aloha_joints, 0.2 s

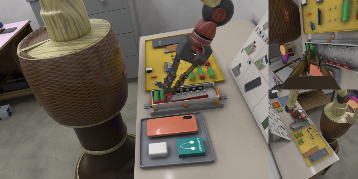R joints 18 33 31 95 -14 53 -100, 391 -172 833, -54 -4 -84, 84 7 -54, 17. Torso joints 257. Camera 435 -822 1314, -20 79 -58, 98 11 -19
[0.306, 0.574, 0.534, 1.658, -0.252, 0.925, -1.747, 0.13, 0.257]

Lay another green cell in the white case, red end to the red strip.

[0.306, 0.580, 0.535, 1.652, -0.259, 0.924, -1.739, 0.08, 0.257]
